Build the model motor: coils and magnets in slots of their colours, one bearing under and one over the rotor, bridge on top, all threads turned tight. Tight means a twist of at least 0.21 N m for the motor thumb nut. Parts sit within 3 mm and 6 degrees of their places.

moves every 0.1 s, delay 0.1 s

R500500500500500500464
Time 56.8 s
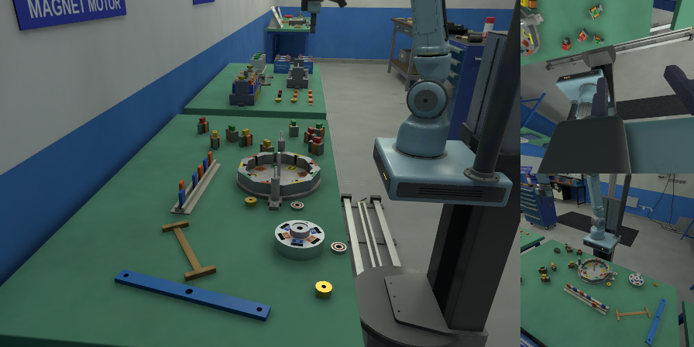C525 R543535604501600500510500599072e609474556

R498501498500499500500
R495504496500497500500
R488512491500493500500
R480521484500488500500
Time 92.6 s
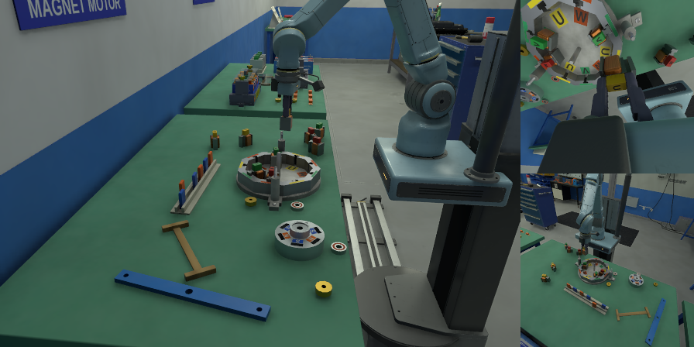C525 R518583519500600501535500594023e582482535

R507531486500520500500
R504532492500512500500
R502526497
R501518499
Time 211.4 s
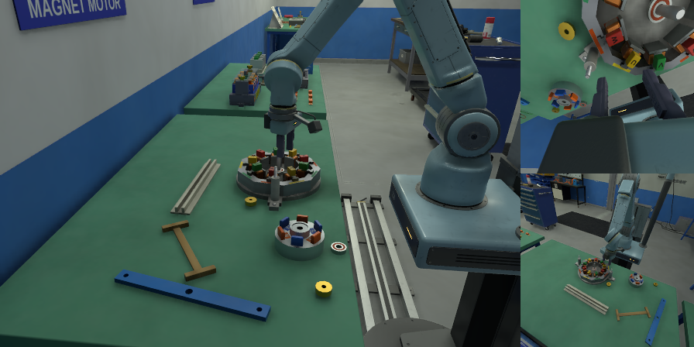C525 R512595472500600500547500589046e569485476

R505500439500508500500
R505501439500508500500
R505505439500509500500
R505510441500509500500
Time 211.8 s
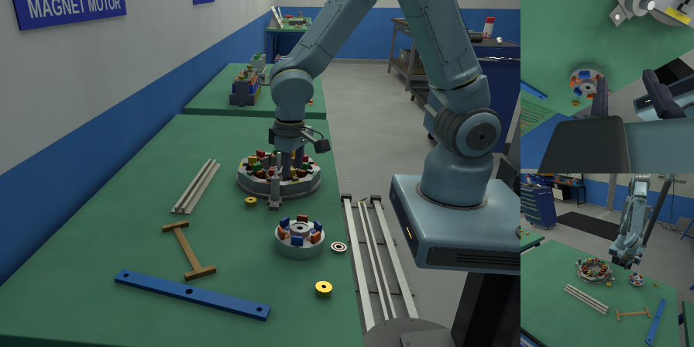C525 R514595445500600501557499582046e569485462

R504519446499507500500
R503526454499506500500
R502525467500504500500
R501520479500503500500e487513486
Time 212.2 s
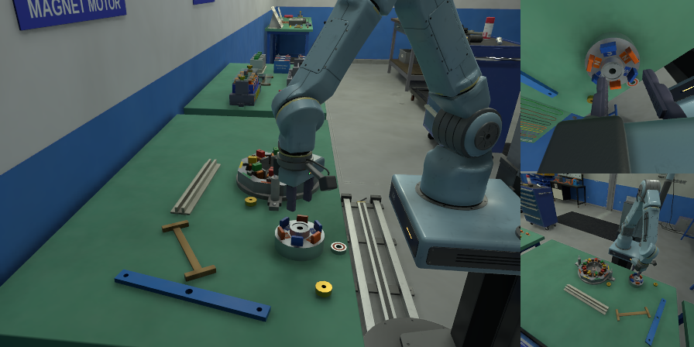C525 R516604423500600501566500575046e564490448

R501513491
R500507498
hold
hold
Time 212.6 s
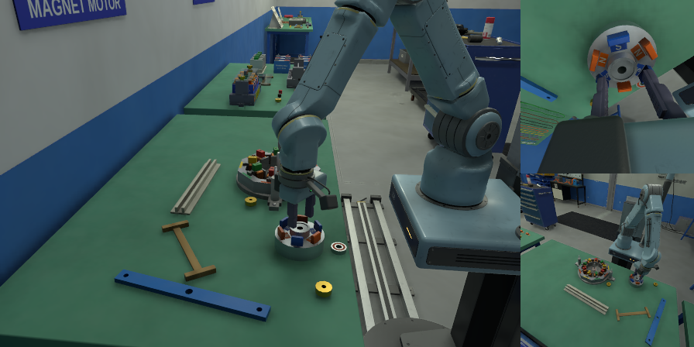C525 R516609419500600501568500574046e561494444

hold
R500501500
R499504500
R499508500
R500512501
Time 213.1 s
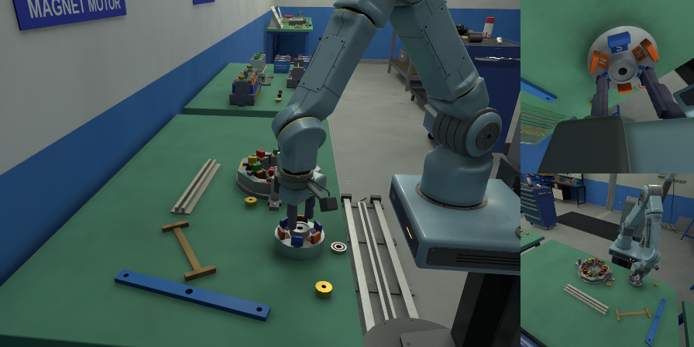C525 R516611419500600500567500574046e560494444

R501512501
R501511501
R501507500
R500503500500500500460
